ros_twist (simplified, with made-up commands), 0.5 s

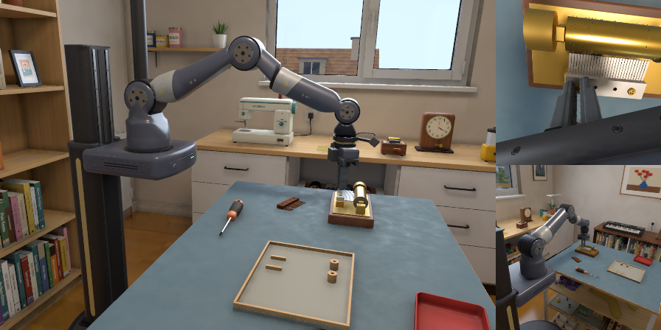R 699 44 76, 1 0 -100, 45 -89 0, 8. Base. Camera 779 -1085 422, -31 92 -26, 95 32 2

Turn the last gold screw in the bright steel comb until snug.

twist: {linear: {x: 0.000, y: 0.000, z: 0.000}, angular: {x: 0.00, y: 0.00, z: -0.26}}
gripper: {position: 0.000}
cmd_vel: {linear: {x: 0.000, y: 0.000}, angular: {z: 0.000}}
